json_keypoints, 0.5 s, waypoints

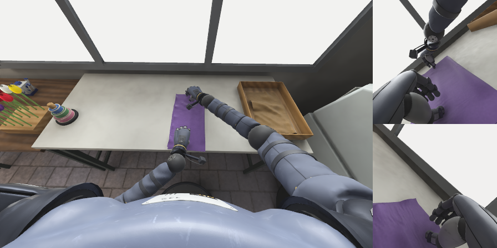R 719 21 23, 40 24 -88, 76 45 47, 20, tips 16 30 124, 21 64 126, 4 64 125, -13 65 122, -27 67 110. L 426 19 22, 47 -4 -88, -88 8 -47, 19, tips 16 -30 124, 21 -64 125, 4 -64 125, -12 -65 121, -28 -67 109. Base. Head 3 58. Camera 118 4 638, 53 3 -85, 6 -100 0
{"right": {"points": [671.1, -8.5, 129.1, 704.4, 11.5, 13.8, 734.3, 29.5, 32.4], "thumb": [15.5, 29.6, 124.4], "index": [20.9, 64.0, 125.5], "middle": [3.9, 64.4, 125.0], "ring": [-12.7, 65.0, 121.6], "little": [-27.4, 67.0, 109.5]}, "left": {"points": [369.4, 24.5, 128.1, 408.8, 20.8, 13.1, 443.1, 17.8, 31.6], "thumb": [16.0, -30.2, 124.2], "index": [21.1, -64.3, 125.4], "middle": [3.9, -64.4, 124.8], "ring": [-12.2, -64.5, 121.3], "little": [-27.7, -66.7, 108.8]}, "base": [0.0, 0.0, 0.000], "head": [0.058, 1.011]}

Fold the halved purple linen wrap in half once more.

{"right": {"points": [639.4, -2.6, 124.8, 669.2, 15.7, 7.6, 704.9, 37.1, 29.5], "thumb": [17.5, 22.8, 125.7], "index": [20.9, 64.1, 125.6], "middle": [3.9, 64.8, 124.6], "ring": [-12.7, 64.9, 121.6], "little": [-27.4, 66.8, 109.5]}, "left": {"points": [336.0, 15.1, 125.2, 370.6, 12.3, 7.7, 414.1, 8.9, 31.0], "thumb": [17.8, -19.7, 125.3], "index": [21.1, -64.9, 125.0], "middle": [3.9, -65.1, 124.6], "little": [-27.6, -66.5, 108.8]}, "base": [0.1, 0.0, -0.001], "head": [0.055, 1.010]}
